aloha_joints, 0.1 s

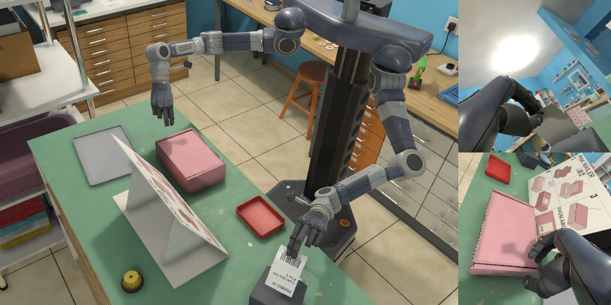R joints 52 83 -69 56 101 -80 -52, 597 -335 149, 0 0 -100, 60 80 0, 28, tips 15 25 124, 24 69 125, 6 68 125, -10 40 66, -22 39 60. L joints 47 59 -82 65 -64 -36 121, 756 339 162, 89 21 -41, -40 -9 -91, 0, tips 15 -41 124, 23 -51 125, 7 -51 125, -10 -42 56, -22 -42 51. Torso joints 569. Base. Camera 1341 625 1068, -56 -49 -67, -68 73 3
[0.812, 1.026, -1.436, 1.128, -1.119, -0.636, 2.112, 0.00, 0.015, -0.041, 0.124, 0.023, -0.051, 0.125, 0.007, -0.051, 0.125, -0.010, -0.042, 0.056, -0.022, -0.042, 0.051, 0.915, 1.441, -1.199, 0.986, 1.758, -1.393, -0.902, 0.29, 0.015, 0.025, 0.124, 0.024, 0.069, 0.125, 0.006, 0.068, 0.125, -0.010, 0.040, 0.066, -0.022, 0.039, 0.060, 0.569, 0.000, 0.000, 0.000]

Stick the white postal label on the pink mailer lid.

[0.812, 1.019, -1.426, 1.181, -1.192, -0.688, 2.131, 0.00, 0.016, -0.054, 0.119, 0.021, -0.043, 0.122, 0.006, -0.043, 0.121, -0.011, -0.042, 0.056, -0.022, -0.042, 0.051, 0.916, 1.441, -1.199, 0.986, 1.758, -1.393, -0.902, 0.30, 0.015, 0.025, 0.124, 0.023, 0.068, 0.125, 0.006, 0.068, 0.125, -0.010, 0.040, 0.066, -0.021, 0.039, 0.059, 0.569, 0.000, 0.000, 0.000]
